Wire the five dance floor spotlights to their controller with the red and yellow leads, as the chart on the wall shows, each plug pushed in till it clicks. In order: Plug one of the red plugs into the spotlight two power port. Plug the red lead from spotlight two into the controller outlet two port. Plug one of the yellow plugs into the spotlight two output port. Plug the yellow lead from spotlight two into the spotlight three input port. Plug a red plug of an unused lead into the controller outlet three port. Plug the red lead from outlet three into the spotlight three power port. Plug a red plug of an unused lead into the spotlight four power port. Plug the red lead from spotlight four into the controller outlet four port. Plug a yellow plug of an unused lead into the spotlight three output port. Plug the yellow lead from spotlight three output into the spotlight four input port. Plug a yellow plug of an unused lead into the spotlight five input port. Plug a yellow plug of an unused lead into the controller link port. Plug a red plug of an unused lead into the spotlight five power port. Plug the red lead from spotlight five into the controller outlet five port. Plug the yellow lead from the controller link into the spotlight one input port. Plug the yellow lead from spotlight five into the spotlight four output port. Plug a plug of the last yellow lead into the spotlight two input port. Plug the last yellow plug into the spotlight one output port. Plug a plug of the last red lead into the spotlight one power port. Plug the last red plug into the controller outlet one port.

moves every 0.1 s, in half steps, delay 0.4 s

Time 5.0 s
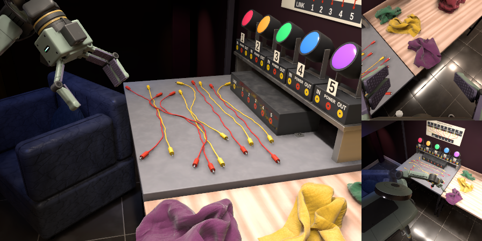C526 R459563404553582476452505412120e388537496

R456516529508476532500e507500497
R461512526508480527500e505500498
R468508521505484522500e504500498
R476506515505488515500e504500498
R483504510505490511500e504500498
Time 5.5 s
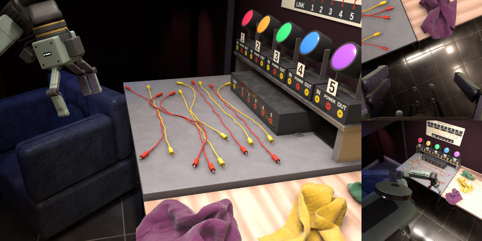C526 R444572415523597493483497402120e389537495

R490502507503494507500
hold
hold
hold
B501500502
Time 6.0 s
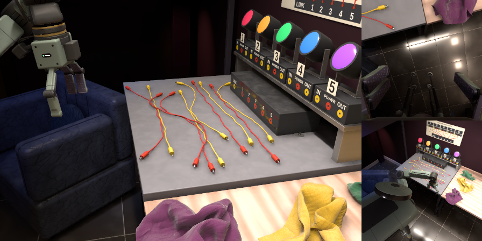C526 R437573419508600500496500400120e389537495

B507501508
B517503518
B528505530
B538508542
B546510551
B552511558
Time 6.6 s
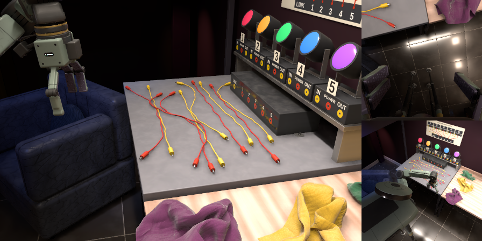C526 R439573421507600500498500400120e390537496

B558513566
B563515571
B566516575
B568516577
B569516578
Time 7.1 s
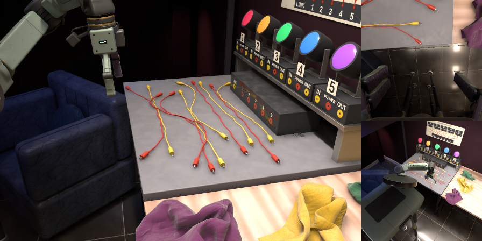C526 R460573451507600501515500401120e398537514

B568516576
B565516574
B559514568
B555512563
B548510554
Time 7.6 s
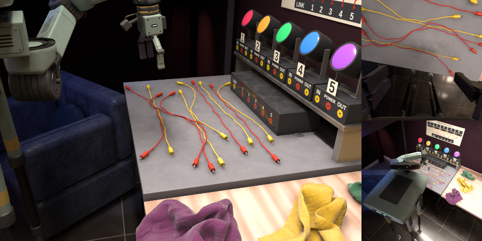C526 R483573511506600503544500410120e405537555

B540508544
B531506535
B521504524
B510502512
hold
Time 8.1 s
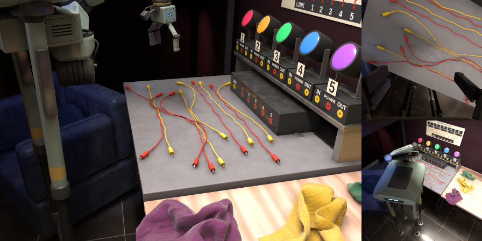C526 R488573552506600504561500421120e403537577

hold
hold
hold
R503500501500498500460
R515502509500490500460
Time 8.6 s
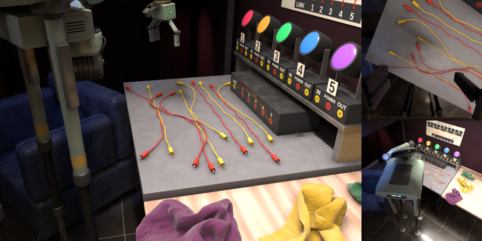C526 R487573564505600505566500425120e400537587

R533504520502480499460
R558512537503464497460e548496509
R582520551505450496460e570502514
R597534559506440495460e591518522
R603548563507436497460e599522519
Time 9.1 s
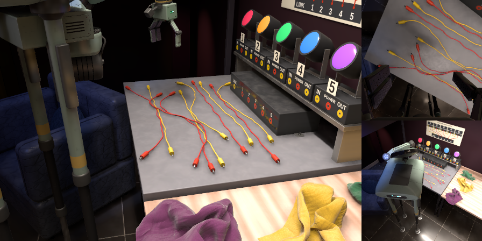C526 R490574566505600505571500430109e403535587

R601566560507436497460
R596582558507438497460
R585592552510444498462
R576600547508448499500e578532502
R566602538505460498500e566534501
